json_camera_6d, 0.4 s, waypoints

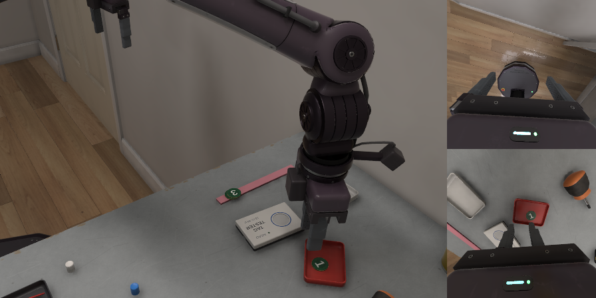R 131 123 713, -2 80 60, 7 60 -80, 31. L -270 -277 1168, 0 80 60, 69 43 -58, 110. Camera 575, 0 -80 -60
{"right": {"position": [0.131, 0.123, 0.713], "rotation": [0.997, -0.026, 0.071, 0.072, 0.598, -0.798], "gripper": 0.031}, "left": {"position": [-0.270, -0.277, 1.168], "rotation": [0.722, -0.416, 0.553, 0.692, 0.432, -0.578], "gripper": 0.110}}

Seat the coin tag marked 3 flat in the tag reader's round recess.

{"right": {"position": [0.057, 0.066, 0.783], "rotation": [0.973, 0.221, -0.069, -0.191, 0.594, -0.781], "gripper": 0.031}, "left": {"position": [-0.270, -0.278, 1.169], "rotation": [0.722, -0.416, 0.553, 0.692, 0.431, -0.579], "gripper": 0.110}}
